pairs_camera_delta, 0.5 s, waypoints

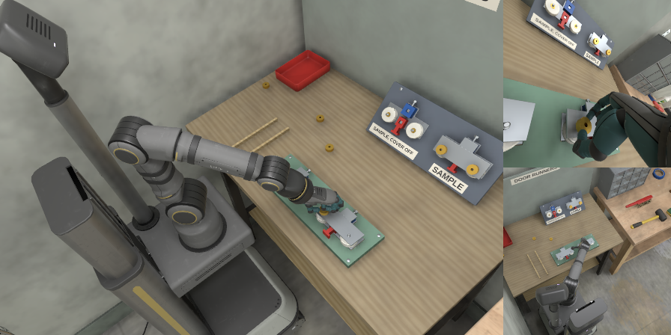R 183 110 970, 17 61 77, 98 -6 -16, 11, tips 13 22 91, 15 54 92, 5 38 53. Base. Camera 891, -17 -61 -77

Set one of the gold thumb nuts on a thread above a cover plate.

position x=-2 y=+1 z=+0 rotation rx=+10.5 ry=+39.7 rz=+49.7 grip=-11 thumb thumb_x=-1 thumb_y=+6 thumb_z=-3 index index_x=+2 index_y=-10 index_z=-5 middle middle_x=+0 middle_y=+0 middle_z=+0
